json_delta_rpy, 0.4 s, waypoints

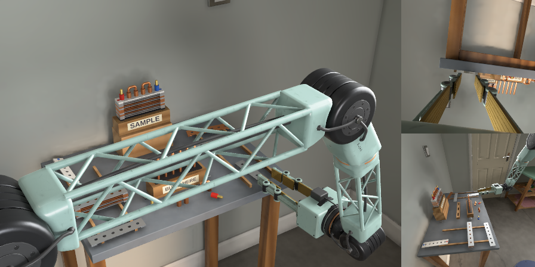R 408 -785 829, 99 11 -5, -11 99 0, 44. Base. Camera -597 18 1795, 74 -41 -53, -49 -87 -1

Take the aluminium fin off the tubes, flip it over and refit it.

{"arm": {"position": {"x": 18.2, "y": 1.1, "z": 24.2}, "rotation": {"roll": -2.9, "pitch": 26.2, "yaw": -0.5}}, "base": {"forward": -0.1, "left": 0.0, "turn_left": 0.0}}
